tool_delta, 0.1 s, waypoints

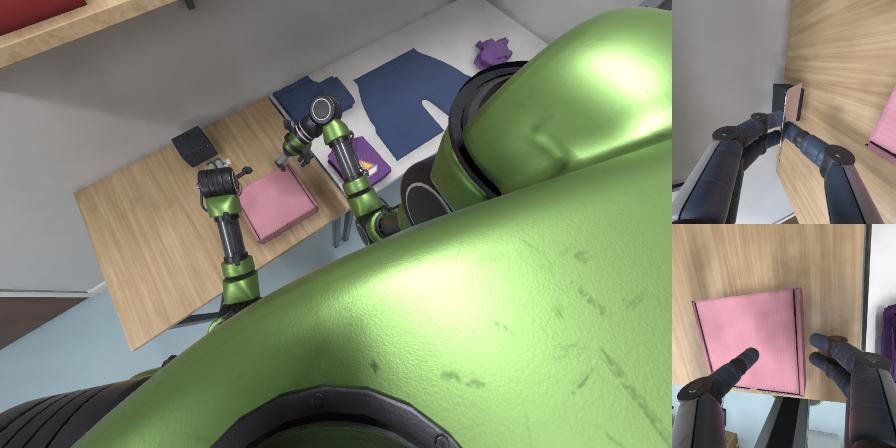R -148 668 434, -29 96 1, 80 24 54, 55, tips 0 -36 145, 12 36 147, -12 35 147. L -384 648 408, -52 42 75, 24 91 -35, 0, tips 0 5 145, 12 -7 146, -12 -7 146. Base. Camera 1629, 0 95 31, 100 0 0

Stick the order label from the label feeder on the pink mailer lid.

R500500500500500500501t500500500i500499501m500500500 L535539429502498499500t500489495i500509496m500510495 B500499500
